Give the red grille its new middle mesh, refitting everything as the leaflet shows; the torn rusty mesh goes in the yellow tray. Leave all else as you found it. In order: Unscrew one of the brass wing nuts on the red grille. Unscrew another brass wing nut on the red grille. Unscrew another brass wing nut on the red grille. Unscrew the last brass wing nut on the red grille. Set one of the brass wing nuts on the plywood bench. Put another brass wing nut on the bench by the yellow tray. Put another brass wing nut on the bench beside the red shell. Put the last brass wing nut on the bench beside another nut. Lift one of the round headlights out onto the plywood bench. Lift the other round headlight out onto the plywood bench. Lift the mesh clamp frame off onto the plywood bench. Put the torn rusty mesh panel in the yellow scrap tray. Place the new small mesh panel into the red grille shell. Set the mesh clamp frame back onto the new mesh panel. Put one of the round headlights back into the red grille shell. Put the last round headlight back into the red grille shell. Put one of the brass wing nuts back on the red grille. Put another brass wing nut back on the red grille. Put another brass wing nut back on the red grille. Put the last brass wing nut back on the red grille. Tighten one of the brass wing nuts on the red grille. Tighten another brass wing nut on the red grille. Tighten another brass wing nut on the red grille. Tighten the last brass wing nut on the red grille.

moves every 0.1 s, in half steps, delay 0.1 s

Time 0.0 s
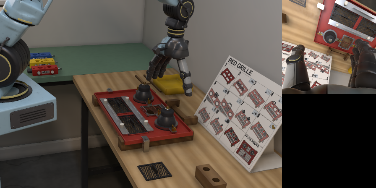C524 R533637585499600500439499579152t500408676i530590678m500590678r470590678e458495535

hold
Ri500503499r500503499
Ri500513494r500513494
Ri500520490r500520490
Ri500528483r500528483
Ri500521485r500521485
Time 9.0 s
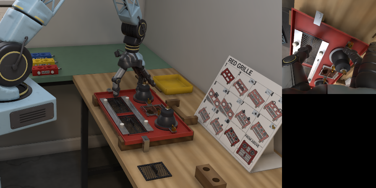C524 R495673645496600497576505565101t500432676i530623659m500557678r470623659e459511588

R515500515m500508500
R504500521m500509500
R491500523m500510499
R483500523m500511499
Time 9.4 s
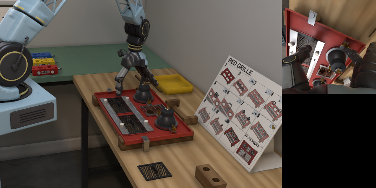C524 R497674648496600497576505564104t500432676i530623659m500559679r470623659e460513590

R473500523m500510499
R466502518m500506499
R466500508m500500499
R470498496m500496500
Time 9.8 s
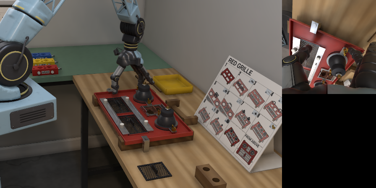C524 R492674652496600497577505564118t500433676i530623659m500574677r470623659e457513592

R480498488m500493501
R489500484m500491502
R500500478m500490502
R511500476m500489502
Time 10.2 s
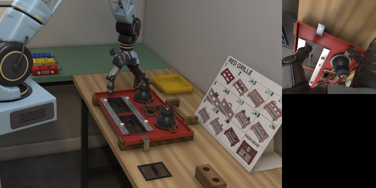C524 R488673650496600497576505565116t500432676i530623659m500572677r470623659e455511592

R521500478m500489501
R531500480
R533500486m500496500
R531500496m500501500
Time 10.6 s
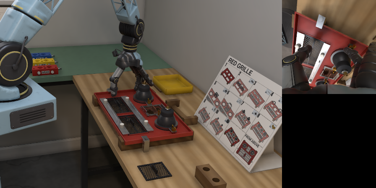C524 R492673646496600497576505565103t500432676i530623659m500559678r470623659e457511589

R525500505m500504500
R520502512m500507500
R509502518m500509500
R498500522m500510499
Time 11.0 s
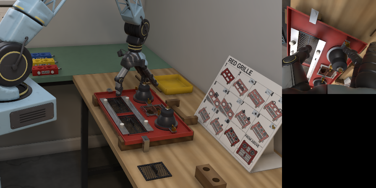C524 R497673647496600497576505565103t500432676i530623658m500558679r470623658e460512589

R485498524m500510499
R477500524m500509499
R469500520m500507499
R467500512m500501500
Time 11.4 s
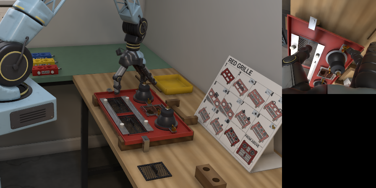C524 R494673651496600497577505564115t500432676i530623658m500571677r470623658e458513591

R469500502m500497500
R475500493m500494501
R485500485m500492501
R496500479m500491501
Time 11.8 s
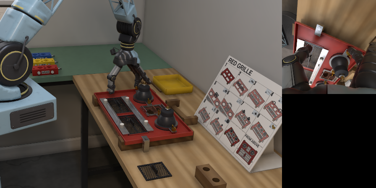C524 R488673651496600497576505564117t500433676i530623658m500574677r470623658e455512592

R507500477m500490502
R515498476m500489502
R527500477m500490501
R534500482
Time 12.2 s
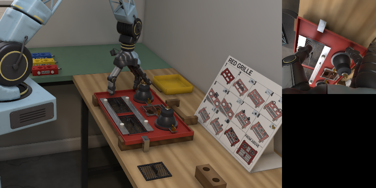C524 R490673647496600497575505566108t500432676i530623658m500564678r470623658e456510590

R535500491
R529500500m500503500
R518500510m500505500
R511500516m500505500
